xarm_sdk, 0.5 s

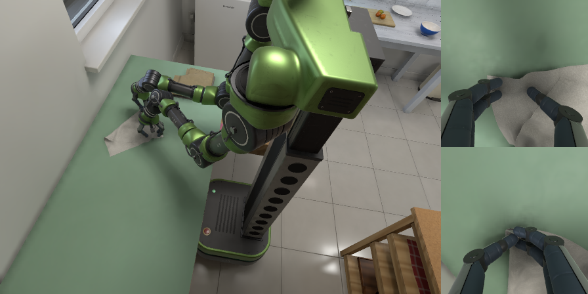R 591 -263 174, 9 -3 -100, -95 29 -9, 0, tips 0 -4 141, 12 7 144, -12 7 144. L 495 -119 160, -2 -1 -100, 91 41 -2, 40, tips 0 29 145, 12 -28 146, -12 -28 147. Base. Camera 147 617 1190, 1 -58 -82, -98 -15 9
right.set_servo_cartesian([591.2, -262.8, 174.2, -174.7, 0.1, -106.8])
right.set_gripper_position(0)
right.move_thumb(0.0, -3.6, 141.0)
right.move_index(11.5, 6.5, 144.1)
right.move_middle(-11.5, 6.5, 144.3)
left.set_servo_cartesian([494.6, -119.3, 160.3, -178.7, -0.2, 114.4])
left.set_gripper_position(271)
left.move_thumb(0.0, 29.3, 145.4)
left.move_index(11.5, -28.0, 146.4)
left.move_middle(-11.5, -27.9, 146.7)
base.move(0.0, 0.0, 0.0)

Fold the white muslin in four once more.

right.set_servo_cartesian([591.3, -263.0, 174.8, -174.7, 0.1, -105.8])
right.move_thumb(0.0, 7.0, 135.7)
right.move_index(11.5, -3.1, 139.6)
right.move_middle(-11.5, -4.1, 139.3)
left.set_servo_cartesian([494.2, -120.2, 154.7, -178.7, -0.2, 114.4])
left.set_gripper_position(264)
left.move_thumb(0.0, 27.3, 145.5)
left.move_index(11.5, -27.6, 146.3)
left.move_middle(-11.5, -26.5, 146.5)
base.move(0.0, -0.3, 0.0)
